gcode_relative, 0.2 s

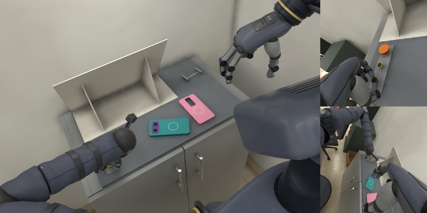R 307 -80 368, 0 -1 -100, 37 93 -1, 77, tips 15 1 124, 24 93 125, 6 93 126, -10 40 66, -22 39 59. L 448 314 23, 0 0 -100, -60 -80 0, 5, tips 18 -31 107, 18 -60 108, 6 -44 67, -10 -41 60, -21 -40 55. Base. Camera -39 222 739, 67 -16 -72, -35 -93 -12

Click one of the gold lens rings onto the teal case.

T1 G91 G1 X0.0 Y0.0 Z0.0 A0.0 B0.0 C0.0 S77.2
T2 G91 G1 X-0.1 Y0.0 Z8.7 A0.0 B0.0 C0.0 S0.0
